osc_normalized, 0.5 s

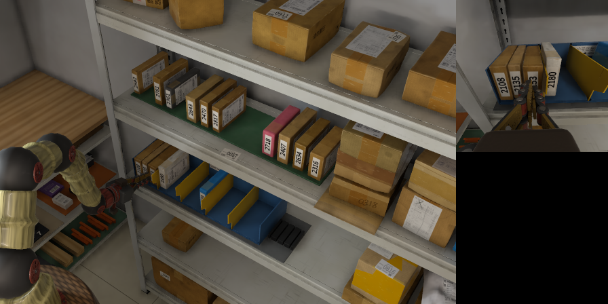R 735 285 74, 94 2 -35, 2 -100 0, 0. Base. Camera -233 -797 1483, 61 43 -67, 58 -81 0

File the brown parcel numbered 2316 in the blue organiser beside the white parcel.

[-0.274, -0.400, 0.289, 0.005, -0.003, -0.010, 0.39, 0.001, 0.000, -0.001]
